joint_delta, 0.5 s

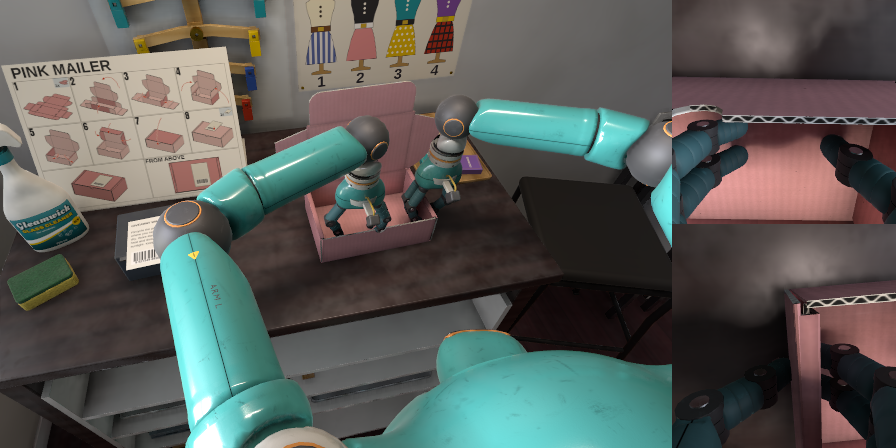R joints 96 46 -78 83 95 -82 -33, 530 -104 30, -1 5 -100, -1 100 5, 3, tips 0 -1 143, 12 19 145, -12 20 145. L joints 92 38 -69 86 83 -90 -23, 513 52 34, 6 0 -100, 0 100 0, 50, tips 0 34 146, 12 -33 146, -12 -33 146. Torso joints 469. Base. Camera 1 217 662, 64 -15 -75, -22 -98 1

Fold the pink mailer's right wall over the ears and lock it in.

R499499498500499500502497t500519488i500484495m500482493 L500500500500499500500501t500500500i500500500m500501500 B498500500
